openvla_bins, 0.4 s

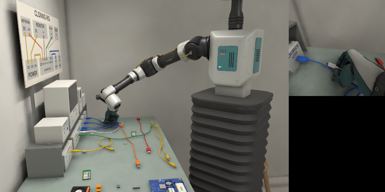R -242 170 1463, -42 85 32, 24 -23 94, 7, tips 18 31 106, 18 63 108, 6 43 74, -10 40 66, -21 39 60. Base. Camera 470, 0 -98 -21

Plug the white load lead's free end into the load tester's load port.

128 128 128 128 128 128 6 128 128 128 129 121 128 128 128 128 128 128 128 128 128 128 128 128 128
